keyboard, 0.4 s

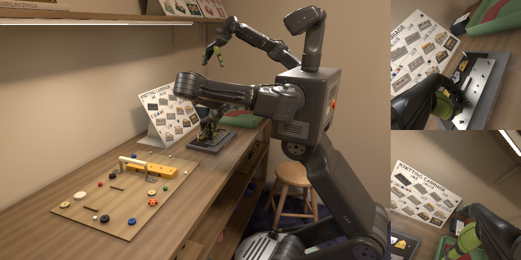R 90 189 1437, 0 100 0, -80 0 59, 96, tips 15 -12 123, 21 106 124, 4 106 125, -13 107 122, -28 104 102. L 74 522 1219, 1 100 -1, 49 -1 -87, 19, tips 16 -30 124, 23 -63 125, 6 -65 125, -10 -40 61, -21 -40 55. Base. Camera 574, -1 37 93, 100 1 0

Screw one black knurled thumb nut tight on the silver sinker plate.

L> e2 x13 thumb 1 9 2 index 2 -5 2 middle 0 -5 3 ring 0 0 -1 little 0 -1 -3
